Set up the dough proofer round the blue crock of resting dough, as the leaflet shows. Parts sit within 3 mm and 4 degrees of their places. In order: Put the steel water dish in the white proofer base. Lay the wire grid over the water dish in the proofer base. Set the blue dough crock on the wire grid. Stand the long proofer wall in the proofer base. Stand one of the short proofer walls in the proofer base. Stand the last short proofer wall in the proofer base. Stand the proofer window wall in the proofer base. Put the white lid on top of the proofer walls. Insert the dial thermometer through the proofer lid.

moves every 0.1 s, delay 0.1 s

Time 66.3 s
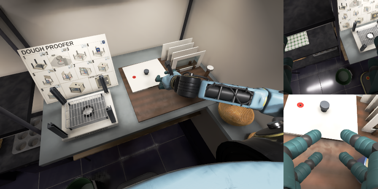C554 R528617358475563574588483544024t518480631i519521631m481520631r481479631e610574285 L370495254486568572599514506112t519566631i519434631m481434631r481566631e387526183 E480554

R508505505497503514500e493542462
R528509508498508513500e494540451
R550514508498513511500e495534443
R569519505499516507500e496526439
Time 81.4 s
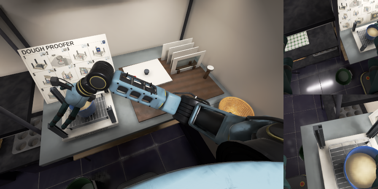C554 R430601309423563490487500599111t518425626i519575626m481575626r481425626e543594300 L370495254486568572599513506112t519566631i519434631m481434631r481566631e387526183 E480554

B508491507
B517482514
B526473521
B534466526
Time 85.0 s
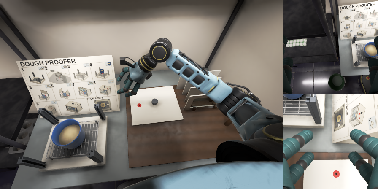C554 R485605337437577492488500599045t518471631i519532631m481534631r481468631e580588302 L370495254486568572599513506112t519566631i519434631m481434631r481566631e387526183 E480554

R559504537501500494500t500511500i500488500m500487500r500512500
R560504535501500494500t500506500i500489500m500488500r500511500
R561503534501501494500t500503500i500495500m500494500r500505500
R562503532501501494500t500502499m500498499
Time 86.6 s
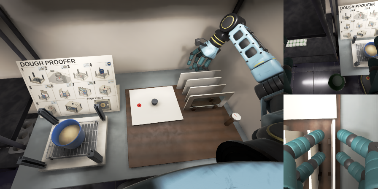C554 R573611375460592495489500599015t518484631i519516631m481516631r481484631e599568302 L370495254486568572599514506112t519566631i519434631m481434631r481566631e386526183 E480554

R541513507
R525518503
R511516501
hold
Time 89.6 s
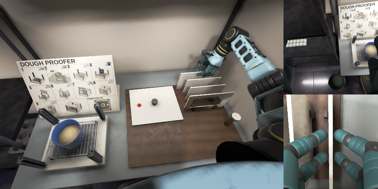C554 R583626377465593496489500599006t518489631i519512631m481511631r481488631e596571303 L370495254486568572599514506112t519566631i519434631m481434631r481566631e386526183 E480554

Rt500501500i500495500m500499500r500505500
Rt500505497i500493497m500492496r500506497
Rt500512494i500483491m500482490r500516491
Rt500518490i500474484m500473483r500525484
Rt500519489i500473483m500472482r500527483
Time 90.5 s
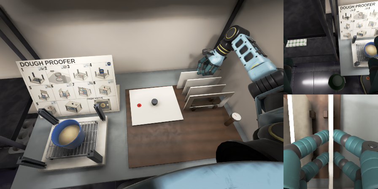C554 R584624377465594496489500599000t518493630i519508631m481507631r481492631e596570303 L370495254486568572599514506112t519566631i519434631m481434631r481566631e386526183 E480554

R489468498
R476474496
R460480494 L500500499
R447483493
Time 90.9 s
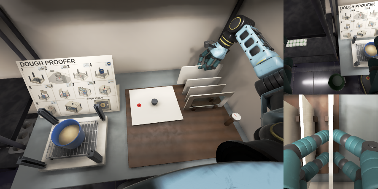C554 R580614377465594496489500599000t518493630i519508631m481507631r481492631e599567303 L370495254486568572599514506112t519566631i519434631m481434631r481566631e386526183 E480554

R438484491
R434484490
R433484487
R433484485
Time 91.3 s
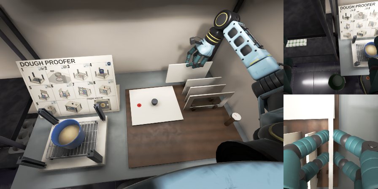C554 R561609375466594496489500599000t518493630i519508631m481507631r481492631e597569303 L370495254486568572599514506112t519566631i519434631m481434631r481566631e386526183 E480554

R433484482e485505508
R434484479
R435485475
R437485472
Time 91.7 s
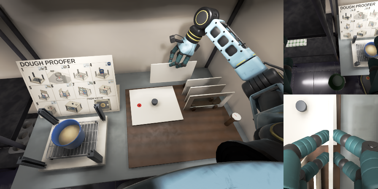C554 R539604369465594496489500599000t518493630i519508631m481507631r481492631e592571306 L370495254486568572599514506112t519566631i519434631m481434631r481566631e387526183 E480554

R438486469500501501500
R439486467
R440487465
R441488463
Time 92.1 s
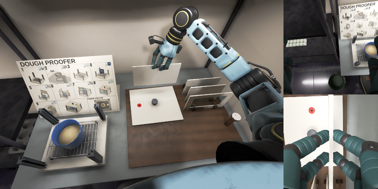C554 R515599358465594497490500599000t518493630i519508631m481507631r481492631e583575309 L370495254486568572599514506112t519566631i519434631m481434631r481566631e387526183 E480554

R442488462
R443489461
R443488461
R444487460
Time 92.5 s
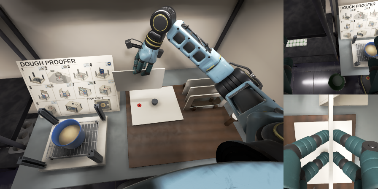C554 R495595346465594497490500600000t518493630i519508631m481507631r481492631e572577312 L370495254486568572599514506112t519566631i519434631m481434631r481566631e387526183 E480554

R445483460
R446480460
R446477462e456485509
R445476465t500517491i500473482e456477509
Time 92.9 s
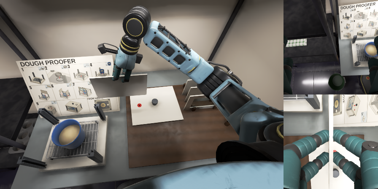C554 R478591334465594496490500599000t518493630i519508631m481507631r481492631e560577314 L370495254486568572599514506112t519566631i519434631m481434631r481566631e387526183 E480554

R443477468e452475506
R441480471e447477500
R439485474
R436490478
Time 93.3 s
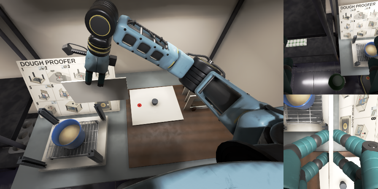C554 R456583322465594496490500599000t518493630i519508631m481507631r481492631e539567316 L370495254486568572599514506112t519566631i519434631m481434631r481566631e387526183 E480554

R438496483
R442502489
R451507496
R461510503
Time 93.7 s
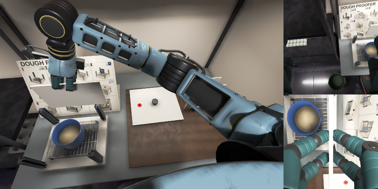C554 R435582317466594496490501599000t518493630i519508631m481507631r481492631e522561310 L370495254486568572599514506112t519566631i519434631m481434631r481566631e388526183 E480554

R474509506
R487506505
hold
hold
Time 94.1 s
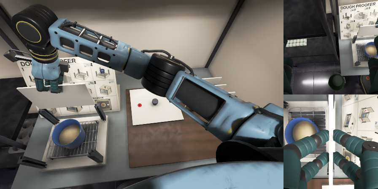C554 R426585318465594496490501599000t518493630i519508631m481507631r481492631e517559307 L370495254486568572599514506112t519566631i519434631m481434631r481566631e388526183 E480554

hold
R502499500500501501500
hold
hold
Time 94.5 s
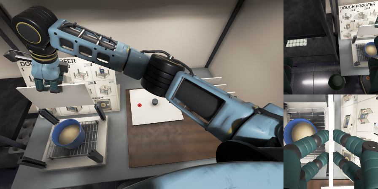C554 R425585319465593496490500600000t518493630i519508631m481507631r481492631e516559307 L370495254486568572599513506112t519566631i519434631m481434631r481566631e387526183 E480554

R502501499502500500500
R502503499503499500500
R501505498503499500500
R501507499
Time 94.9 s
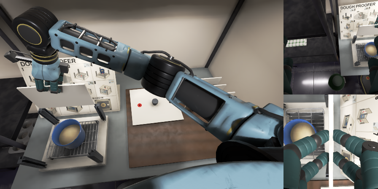C554 R425586319464593498490498599000t518493630i519508631m481507631r481492631e517560307 L370495254486568572599513506112t519566631i519434631m481434631r481566631e387526183 E480554

R501508499502500500500
R502510499
R502510499
R502510499
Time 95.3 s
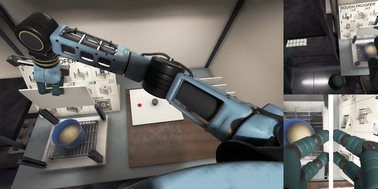C554 R425589319465594500490496599000t518493630i519508631m481507631r481492631e517561307 L370495254486568572599513506112t519566631i519434631m481434631r481566631e387526183 E480554

R502506499
hold
hold
hold
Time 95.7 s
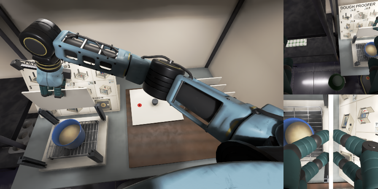C554 R425592319465594500490496599000t518493630i519508631m481507631r481492631e518562307 L370495254486568572599513506112t519566631i519434631m481434631r481566631e387526183 E480554

hold
hold
R503499499
hold
hold
R503499500
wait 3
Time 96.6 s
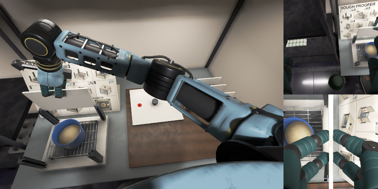C554 R426592319465594500490496599000t518493630i519508631m481507631r481492631e518563307 L370495254486568572599513506112t519566631i519434631m481434631r481566631e387526183 E480554

R502506499
R502514499
R501522499
R501527499
R502531499
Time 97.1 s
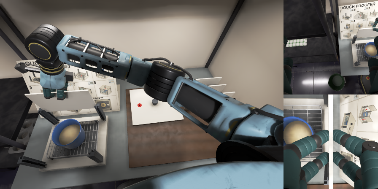C554 R426596319465594500490496599000t518493630i519508631m481507631r481492631e518565307 L370495254486568572599513506112t519566631i519434631m481434631r481566631e387526183 E480554

R502534499e503513497
R502534499e503512497
R502533499
R502530498
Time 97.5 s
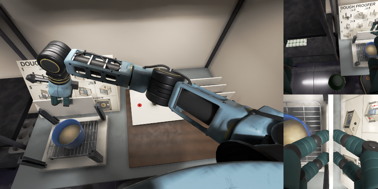C554 R425608319465594500490496599000t518493630i519508631m481507631r481492631e520570305 L370495254486568572599513506112t519566631i519434631m481434631r481566631e387526183 E480554

R502526499
R502522499
R502518499t500516492
R502514499
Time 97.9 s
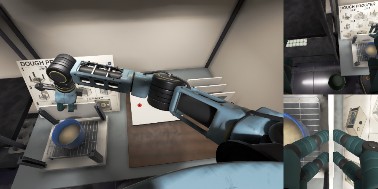C554 R426618319465594500490496599000t518493630i519508631m481507631r481492631e520574304 L370495254486568572599513506112t519566631i519434631m481434631r481566631e387526183 E480554

R502510499
R501506499
hold
hold
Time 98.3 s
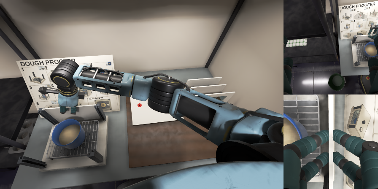C554 R426621319465594500490496599000t518493631i519508631m481507631r481492631e520575303 L370495254486568572599513506112t519566631i519434631m481434631r481566631e387526183 E480554

R502499499
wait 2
Rt500508496i500485492m500485493r500514493
Rt500499500i500499500m500501500r500500501
Rt500498500i500502500m500502500r500498500
Rt500496500i500504500m500504500r500496500
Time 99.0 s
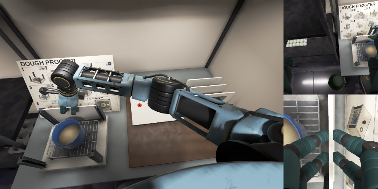C554 R425621319465594500490496599002t518491631i519509631m481509631r481490631e520575303 L370495254486568572599513506112t519566631i519434631m481434631r481566631e387526183 E480554

Rt500493499i500507499m500507499r500493499
Rt500494500m500507500r500493500
Ri500504500m500504500r500496500
Rr500499500
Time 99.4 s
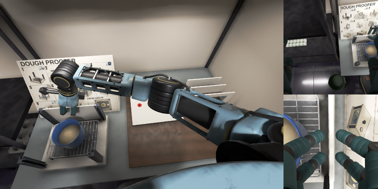C554 R426621319465594500490496599014t518485631i519515630m481515631r481484631e520575303 L370495254486568572599513506112t519566631i519434631m481434631r481566631e387526183 E480554

R501493499 L509503501
R502483499 L520511505
R503475497500500502500 L533520510
R505473493500500504500 L543527514
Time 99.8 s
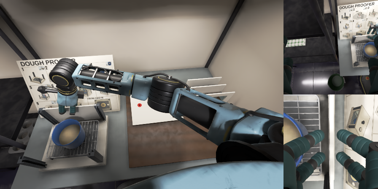C554 R426618319465594500490496599016t518484631i519516631m481516631r481484631e520574304 L373497255486568572599514506112t519566631i519434631m481434631r481566631e387528183 E480554

R508479484500499508500 L550531517
R511487475500499513500 L555533519
R515492466500499518500e539527505 L556534518
R518495459499498521500e545531501 L555534517
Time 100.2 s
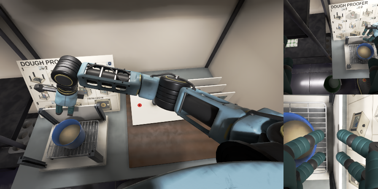C554 R428612311452588500490494599016t518484631i519516631m481516631r481484631e530579306 L392509262485568572599514507112t519566631i519434631m481434631r481566631e382538190 E480554

R519495454499498523500 L550531515
R519496452499498524500 L543526513
R519496452499498524500 L532519509
R519496452499498524500 L519511505
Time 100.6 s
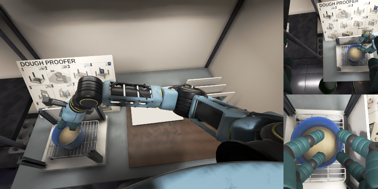C554 R433610296430572499490492599016t518484631i519516631m481516631r481484631e545591304 L406518267485568572599514507112t519566631i519434631m481434631r481566631e381540192 E480554

R519496453499498524500
R519497453500498525500
R518497453500498525500
R518497453499498525500e540524462
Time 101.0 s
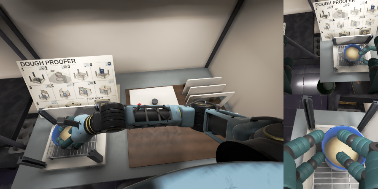C554 R438609283415553498491490599016t518484631i519516631m481516631r481484631e556599297 L407520268486568572599514506112t519566631i519434631m481434631r481566631e381540192 E480554

R518496453499498524500e538521458
R519497453499498524500e537518453
R518499453500499525500e535516447
R518501453500499525500e533513443
